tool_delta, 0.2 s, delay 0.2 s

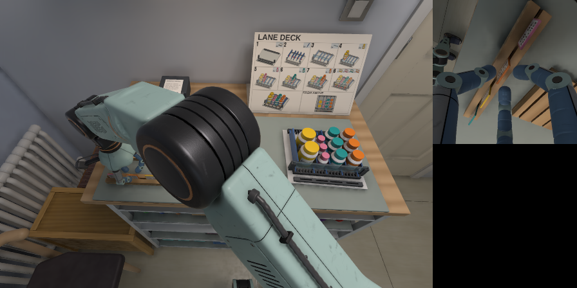R -269 592 319, 0 100 0, 4 0 100, 26, tips 0 -21 147, 18 10 146, -18 10 146. Base. Head 3 54. Camera 1512, 0 81 59, 100 0 0

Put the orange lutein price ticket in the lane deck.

R500501519500500499501t500500500i500500500m500500500
